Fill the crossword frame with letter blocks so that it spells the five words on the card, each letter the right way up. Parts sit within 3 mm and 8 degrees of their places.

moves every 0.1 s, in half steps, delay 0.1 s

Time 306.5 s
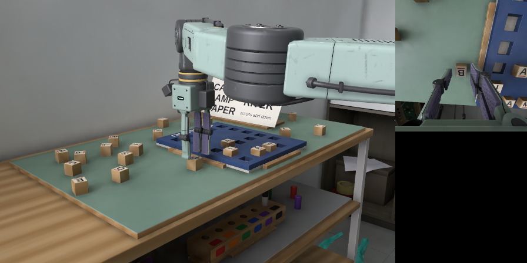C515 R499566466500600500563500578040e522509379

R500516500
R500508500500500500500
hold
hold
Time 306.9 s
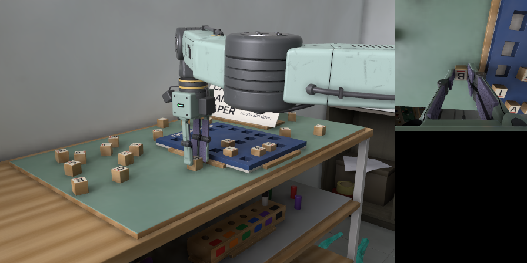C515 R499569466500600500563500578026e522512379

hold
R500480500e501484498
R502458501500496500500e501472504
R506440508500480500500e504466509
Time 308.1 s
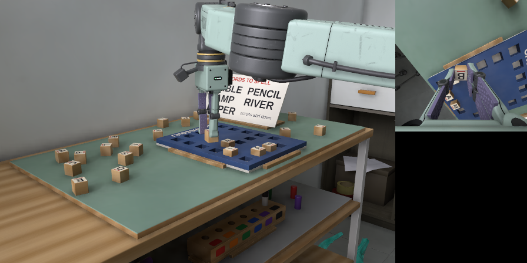C515 R510556479500600500459500591025e525503390

R534500541500396500500e513494533
R534500541500396500500e514494537
R532500540500398500500e515496534
R534500541502396501500e515496535
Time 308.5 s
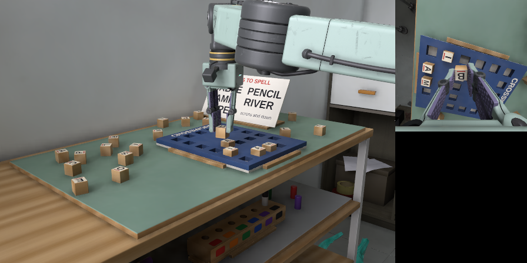C515 R517556488500600500407500537025e528502397

R532500540502400501500e516496538
R532500540500398500500e519494535
R531500538500402500500e519496535
R528502533502414501500e516496532
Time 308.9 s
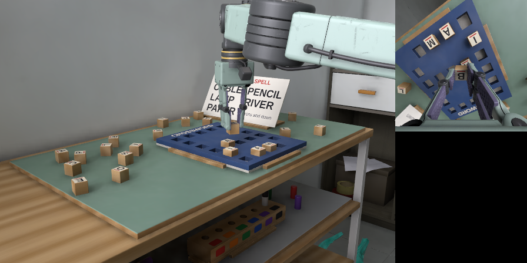C515 R524557496500600500407500464025e532501406

R522506525502432501500e512500524
R514518516501456498500e507508512
R506532508501480498500e502514509
R501532502
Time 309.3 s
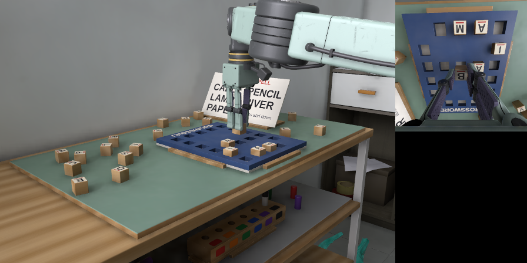C515 R528559501500600500430500429025e534501411

R500520500
hold
hold
hold
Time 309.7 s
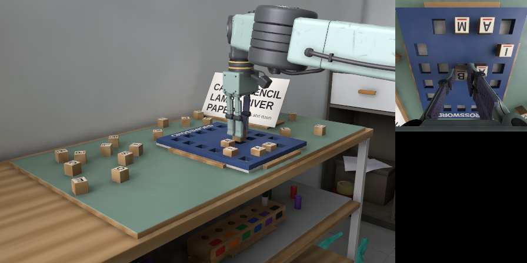C515 R528563501500600500431500428025e534503411

R501502498
hold
R501504496500498500500
R501504498
R500506500
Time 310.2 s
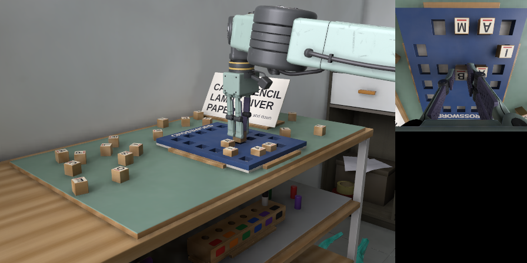C515 R528564501500600500431500427025e534503410

R500508500
R500510500
R498510499
R498510499
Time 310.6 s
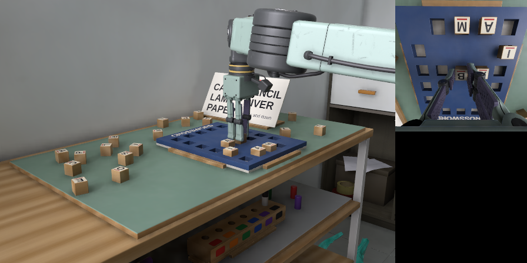C515 R528565501500600500431500427025e534504410

R500510500
R500508500
hold
R500502500500500500510
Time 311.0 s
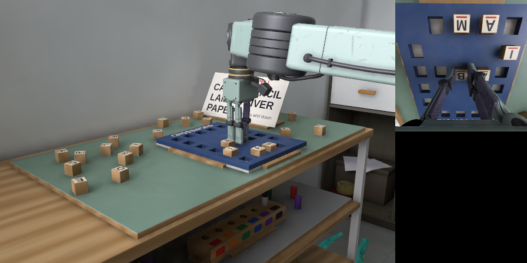C515 R528567501500600500431500427025e534505410

R500502500500500500508
hold
hold
hold
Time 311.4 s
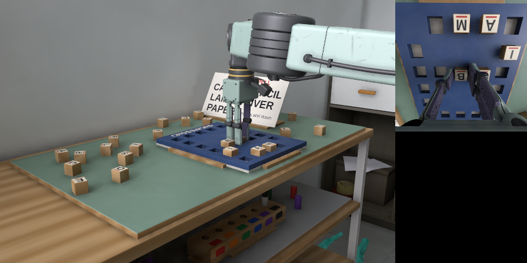C515 R528567501500600500431500427033e534505410

hold
R500484500
R500468500500500500507
R500460500
R500464500
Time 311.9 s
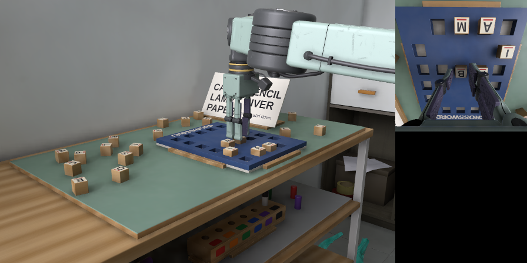C515 R528563501500600500431500427036e534504410

R500478500
hold
hold
hold
B503500500
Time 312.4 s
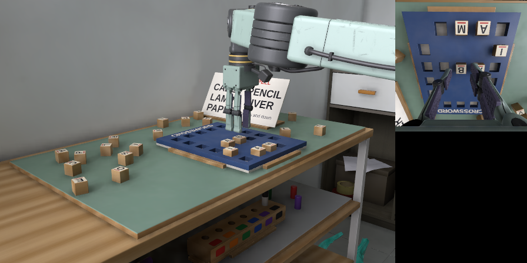C515 R528559501500600500431500427040e534502410

B511498500
B524496500
B536494500
B548492499
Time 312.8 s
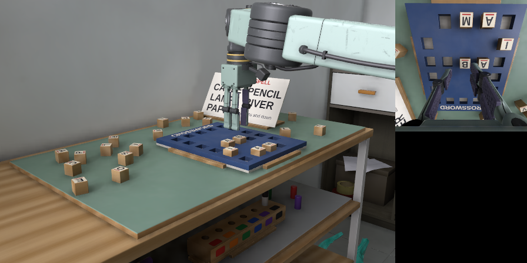C515 R527559507500600501431500427040e533502415

B555491499
B560490500
B563490500
B563489500
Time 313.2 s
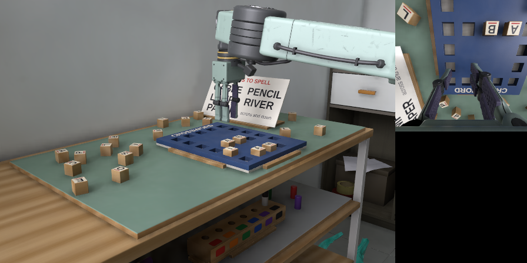C515 R521559531500600500431500427040e528502438

B563489499
B558490499
B550492499
B540494500
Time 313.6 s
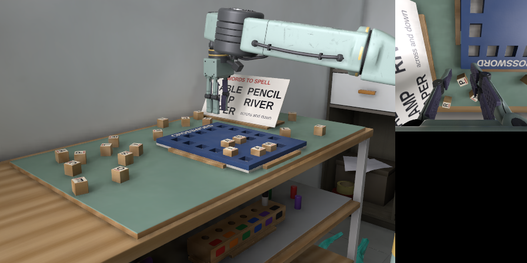C515 R516560557500600500431500428040e522502464

B528496500
B516497500
hold
hold
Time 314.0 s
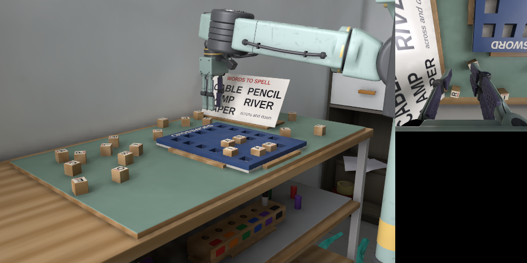C515 R513560568500600500431500428040e519502477

hold
hold
hold
hold
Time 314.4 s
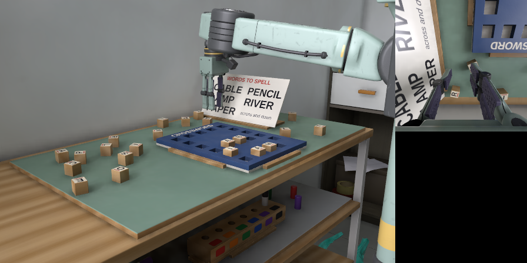C515 R514559567500600500431500428040e519502477

hold
R492500500500506500500
R478500496500518500500
R450500492500540500500
R424502489500560500500
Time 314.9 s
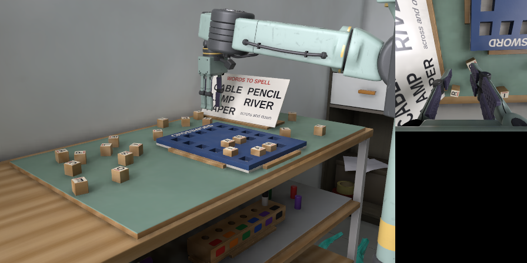C515 R512559567500600500427500432040e519502477

R413508485500570500500
R416512487500568500500e504506507
R438514491499550502500
R468512495499528502500
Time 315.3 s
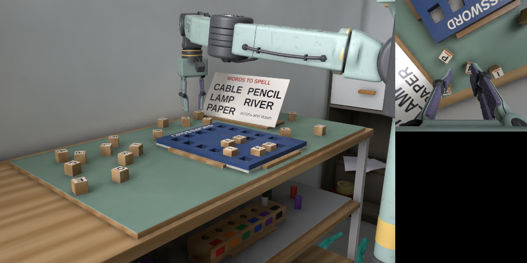C515 R494561565501600500404501472040e519505478

R490508499499512502500
hold
hold
R502514499
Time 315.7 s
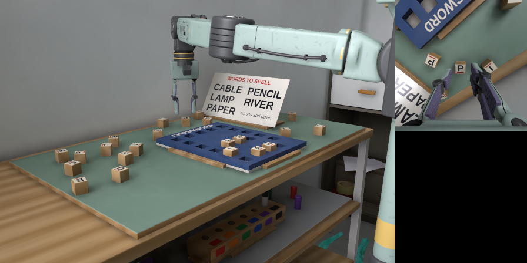C515 R490562564500600500401500485040e520505479

R502526499502502501500
R502530499
R500524500500500500476
R500516500
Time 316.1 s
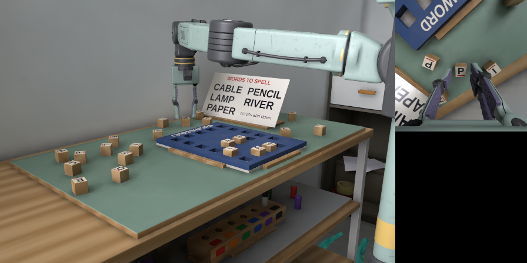C515 R490567564500600500401500486040e519508478

R500510500
hold
hold
hold
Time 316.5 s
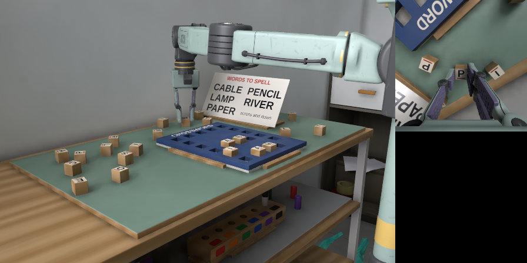C515 R490569564500600500401500486026e519509478

R500480500
R503458497500504500500
R516442482500518500500
R531440465500536500500e478460452
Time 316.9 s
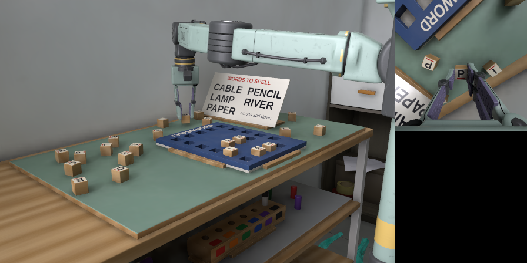C515 R491565563500600500401500487025e519507477

R552462442501558498500
R570484422499578498500
R578498410499590498500e465502403
R583502407499596498500e473500405
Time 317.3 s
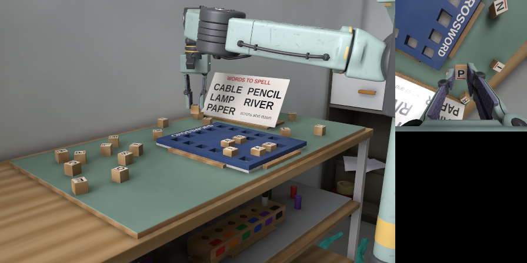C515 R501556552499600501404499526025e512502462

R583502407499596498500e481504415
R583502407496594499500e486504417
R582500409496592499500e490508424
R583500407496596499500e494510427
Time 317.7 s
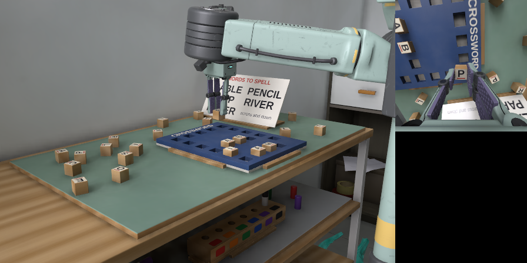C515 R518557532499600501443499582025e507502442

R583500407499596498500e497514430
R583502407499594498500e500518435
R582502409499594498500e503516445
R582502409496594499500e501518444
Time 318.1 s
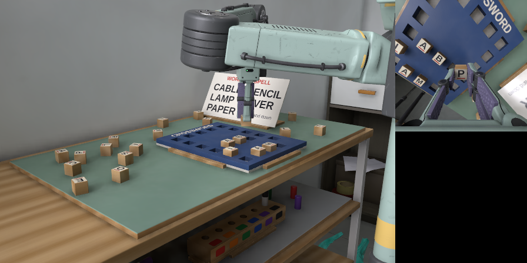C515 R535556513499600501509499600025e507505427

R571502420498582499500e505518460
R557506437499566498500e504520466
R534520462499540498500
R515530484498518499500
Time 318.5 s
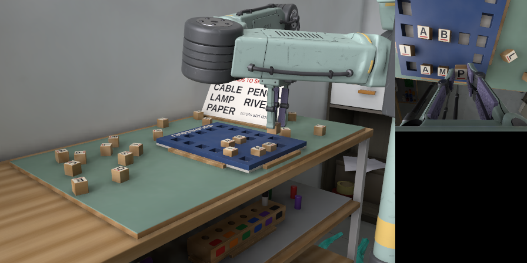C515 R550557496499600501563500578025e507508417

R505530495
R502522499
R500510500
hold
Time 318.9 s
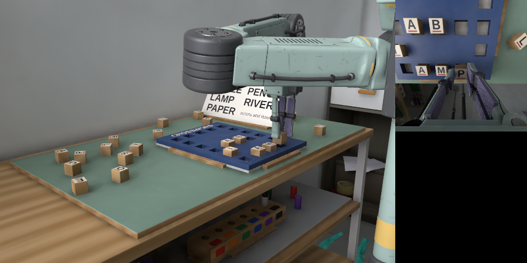C515 R552563494500600500569500572025e507512416

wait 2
R500502500
R502504501
R502506501
R500508500
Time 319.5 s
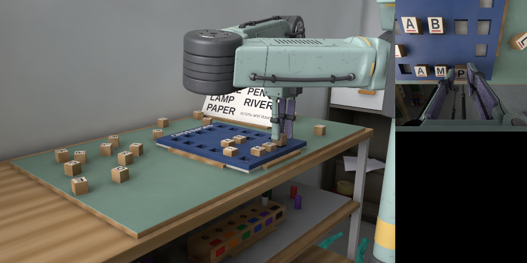C515 R552564494500600500569500572025e507512416

R500510500
R501512498
R500512500
R500510500
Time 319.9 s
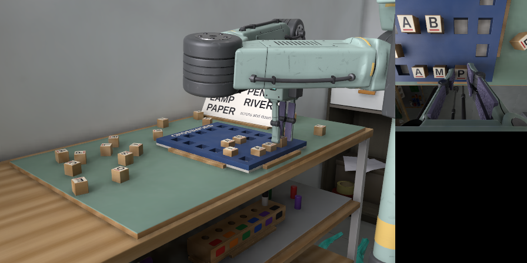C515 R552566494500600500569500572025e507514416

R500506500
R500504500500500500510
R500502500500500500508
hold
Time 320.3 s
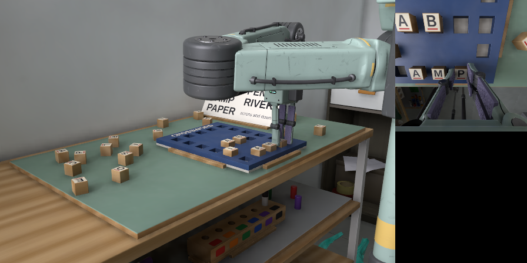C515 R552567494500600500569500572026e507514416

hold
hold
hold
R500488500
R503474505500502500507
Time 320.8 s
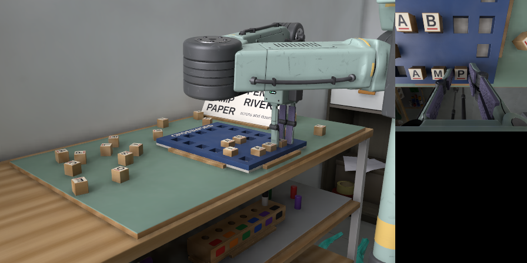C515 R552567494500600500569500572033e507515416

R511452526500506500500
R525440551498512499500e491458574
R543448575498524499500e494458609
R559468592500532500500e502468630
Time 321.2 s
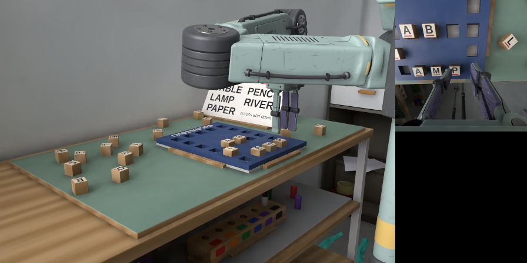C515 R555558499500600500572500569040e506509424

R568484603501536498500e514480641
R570494603500536500500
R568500603502538501500
R568506605502538499500
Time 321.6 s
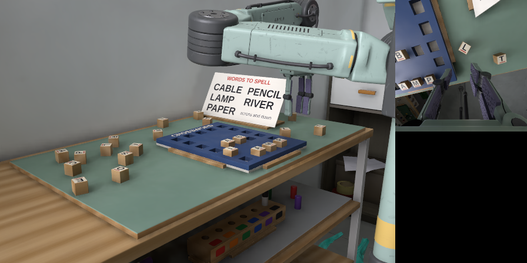C515 R569553520500600499587500549040e509504454

R565510608502540499500e547502611
R560514611502540501500e557500608
R551516612502542501500e563506601
R540518613502542499500e561512586
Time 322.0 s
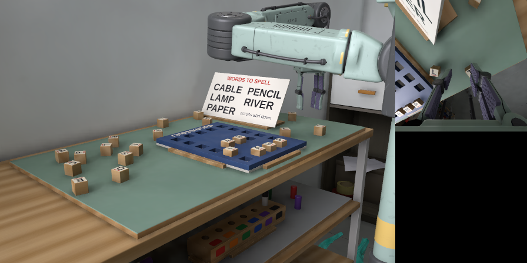C515 R583555543500600499598500522040e520504479

R522522619502542499500e563512578
R499524618504540501500e560514567
R469526608504532501500e546514549
R446524587502520501500e526512524
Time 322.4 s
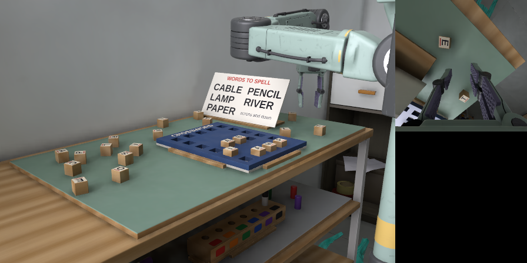C515 R588559567500600499600500491040e534507497

R449516554502510499500
R466510526
R483506508
hold
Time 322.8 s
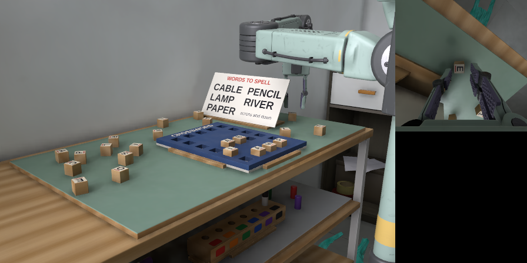C515 R580562580501600499598499481040e538509500

R496502501501500502500
R498500499
R500502500
R501514502
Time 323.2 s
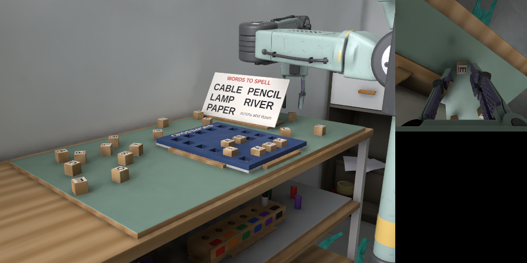C515 R579562580500600500598500482040e538509500

R501526502
R502530501
R500524500500500500476
R500516500
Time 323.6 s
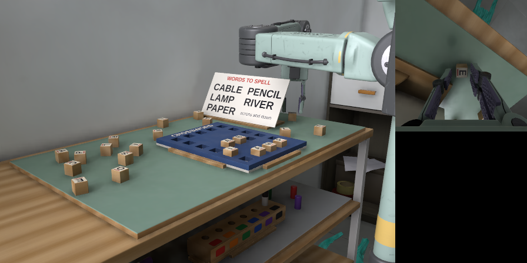C515 R579567581500600500598500482040e538511500

R500510500
hold
hold
hold
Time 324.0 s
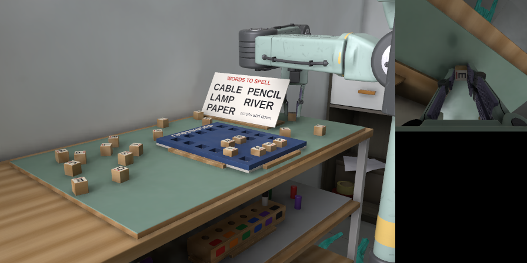C515 R579569581500600500598500482026e538512500

R502492499
R508482494500498500500
R527464477500482500500e495476495
R541450458500460500500e487468486
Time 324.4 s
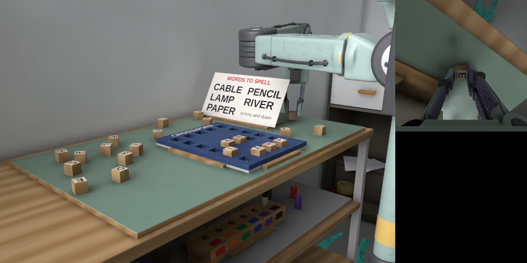C515 R580567580500600500598500482025e538512500

R538452440500440500500e481470480
R524462430499424498500e471480471
R507476423499416498500e462488460
R490482424498416499500e457488452
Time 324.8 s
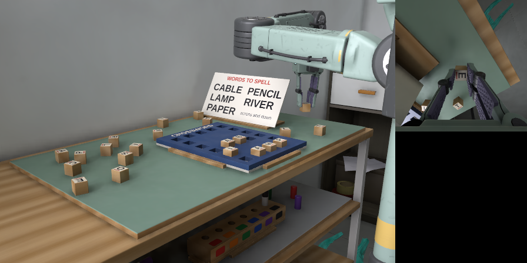C515 R587558568500600501597500523025e533506496

R476490423498416499500e455490446
R465496426498418499500e452490436
R456500427496416499500e451492430
R449502429498416499500e454496427
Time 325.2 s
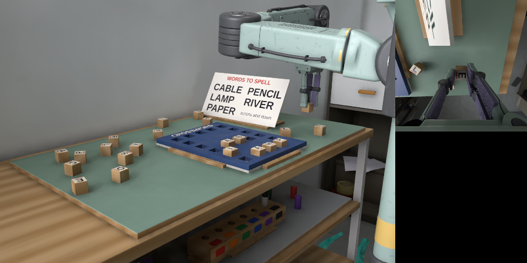C515 R583556552500600501566499575025e523503484

R443504432498420499500e456498421
R436506434498420499500e460496416
R431510435498420499500e463496410
R428514438498420499500e468496408
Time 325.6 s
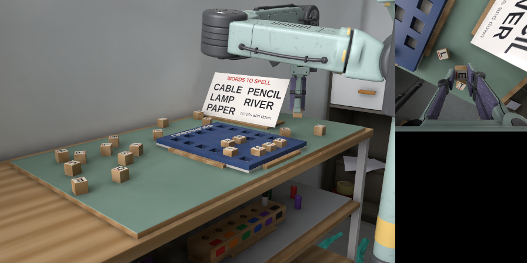C515 R571556537500600501511499599025e514502467

R425514441498422499500e474496407
R422516444498424499500
R423520451500428500500
R427520458499434502500
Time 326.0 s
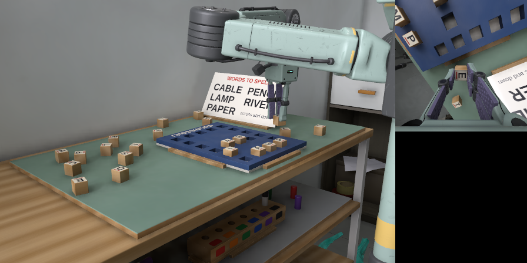C515 R555559524501600500455500589025e508502447

R450514471498458501500e496502455
R471510485498478499500e499496475
R489506495
hold
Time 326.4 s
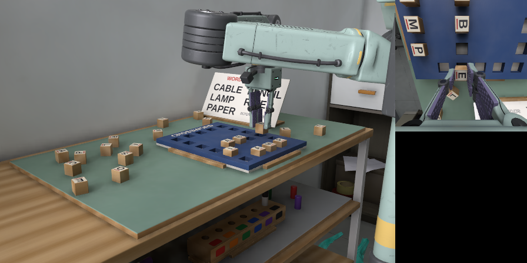C515 R544563518501600500427501569025e507503435

hold
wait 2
R498502499500502500500
R498506499
R498508499
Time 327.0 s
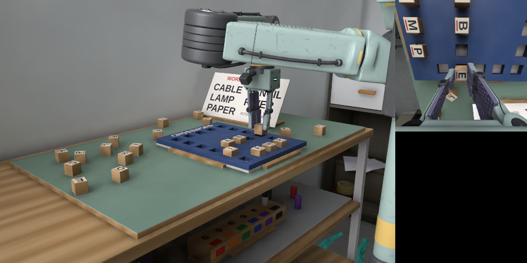C515 R543563517501600500427501569025e507503435

R500510500
R500510500
R500512500
R500512500
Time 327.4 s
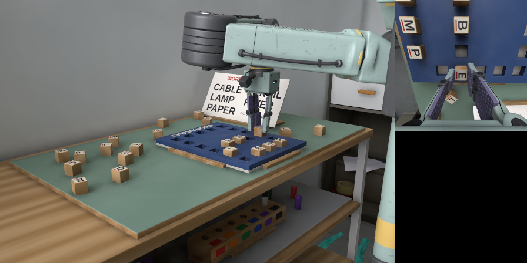C515 R543565517501600500428501569025e507504435

R500510500
hold
R500502500499500502510
R500500500499500502508
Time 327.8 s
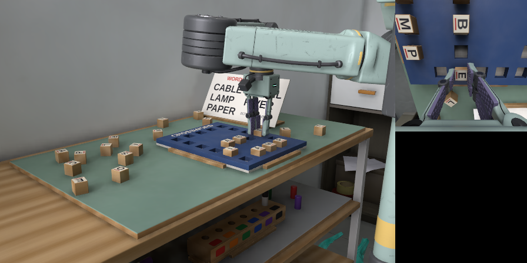C515 R543567517501600500428501569025e506506435

hold
hold
hold
hold
R502484501
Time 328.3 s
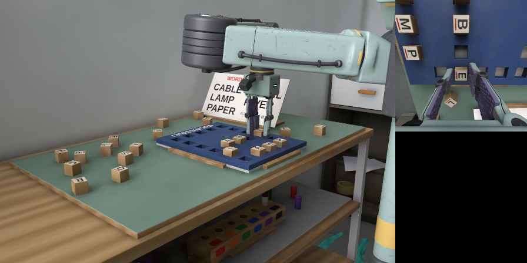C515 R543567517500600499428500569033e506505435

R503470503502504499507
R516464509501520498500
R532466518500536500500
R552480529499556502500e505488554
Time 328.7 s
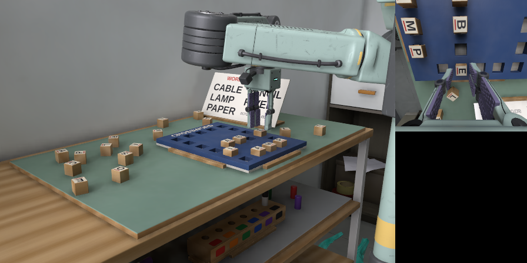C515 R544562518500600500432500573038e507504436

R562496537500570500500e508494565
R564508539500574500500
R559516535500566500500
R540514522500544500500
